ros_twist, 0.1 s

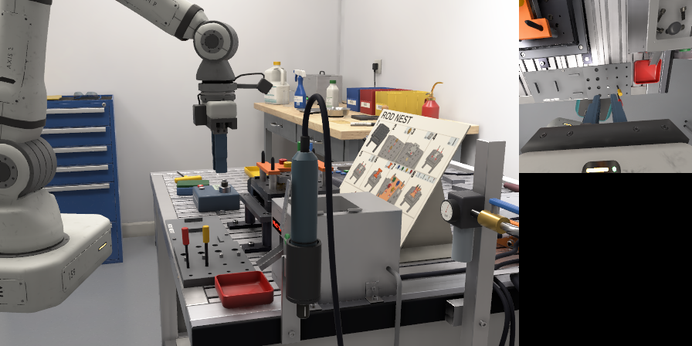R 461 -10 997, 1 1 -100, 34 -94 -1, 19. Camera 627 -976 1190, -9 97 -21, 100 9 -1

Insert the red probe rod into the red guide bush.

twist: {linear: {x: -0.116, y: -0.137, z: -0.142}, angular: {x: 0.00, y: 0.00, z: 0.00}}
gripper: {position: 0.019}
